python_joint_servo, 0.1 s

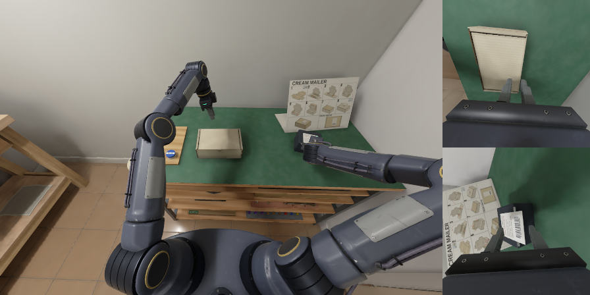R joints 51 32 41 113 -128 47 12, 547 -436 95, 66 -47 -58, -57 20 -80, 54. L joints -10 63 20 25 -24 94 -70, 659 67 187, 1 -24 -97, 100 4 0, 19. Torso joints 465. Base. Camera 51 1 655, 65 2 -76, 3 -100 0
right.servo_j([0.883, 0.553, 0.723, 1.964, -2.237, 0.817, 0.208])
right.gripper.move(0.054)
left.servo_j([-0.169, 1.105, 0.352, 0.433, -0.421, 1.647, -1.227])
left.gripper.move(0.019)
torso.move(0.465)
base.move(0.000, 0.000, 0.000)

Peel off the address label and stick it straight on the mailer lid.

right.servo_j([0.881, 0.578, 0.713, 1.938, -2.252, 0.812, 0.204])
